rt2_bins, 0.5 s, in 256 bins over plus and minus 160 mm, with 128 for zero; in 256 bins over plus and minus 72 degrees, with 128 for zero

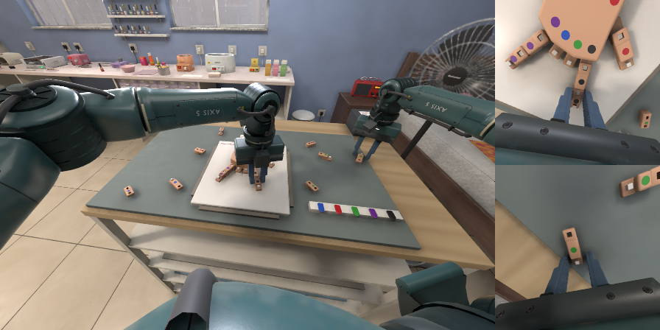R 478 -512 26, 1 0 -100, 77 63 1, 30. L 428 -123 46, 0 0 -100, -8 -100 0, 20. Base. Head -14 41. Camera 111 -20 382, 74 -18 -65, -23 -97 0

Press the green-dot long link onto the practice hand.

0 127 128 128 128 128 128 254 128 128 128 128 128 128 208 128 128 128 128 128
